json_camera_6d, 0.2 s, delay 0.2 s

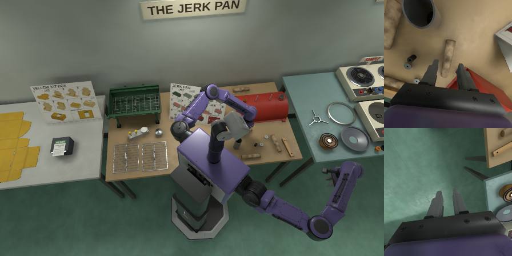R 757 299 1283, 0 48 88, 6 -87 48, 25. L 380 3 1694, 0 48 87, -51 -75 42, 46. Base. Camera 1591, 0 -48 -88
{"right": {"position": [0.757, 0.299, 1.283], "rotation": [-0.998, -0.054, 0.032, 0.063, -0.874, 0.482], "gripper": 0.025}, "left": {"position": [0.380, 0.003, 1.694], "rotation": [-0.862, 0.444, -0.247, -0.508, -0.754, 0.417], "gripper": 0.046}, "base": [0.000, 0.000, 0.000]}

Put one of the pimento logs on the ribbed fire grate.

{"right": {"position": [0.757, 0.299, 1.283], "rotation": [-0.998, -0.054, 0.032, 0.063, -0.874, 0.482], "gripper": 0.025}, "left": {"position": [0.380, 0.008, 1.705], "rotation": [-0.861, 0.448, -0.242, -0.509, -0.754, 0.416], "gripper": 0.046}, "base": [0.000, 0.000, 0.000]}
